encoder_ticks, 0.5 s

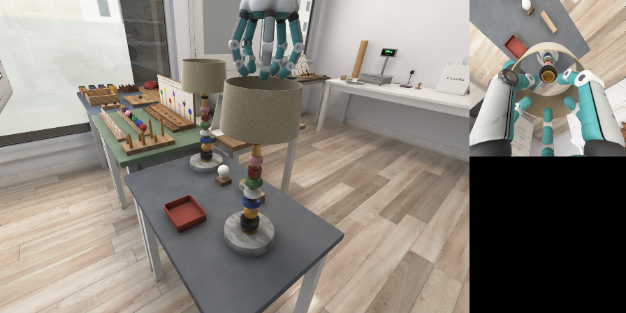R joints -7 21 105 0 54 101, 570 64 473, 0 0 -100, -6 -100 0, 61, tips 0 -38 146, 36 -12 147, 23 31 147, -23 31 147, -37 -12 147. Torso joints 850. Base. Camera 241 -292 528, 53 71 -48, 81 -58 4
1969,2285,3247,2050,2658,3192,61,0,-38,146,36,-12,147,23,31,147,-23,31,147,-37,-12,147,850,0,0,2048

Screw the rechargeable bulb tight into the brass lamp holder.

1887,2307,3164,2048,2720,2665,61,0,-38,146,37,-13,147,23,31,147,-23,31,147,-37,-12,147,850,0,0,2048
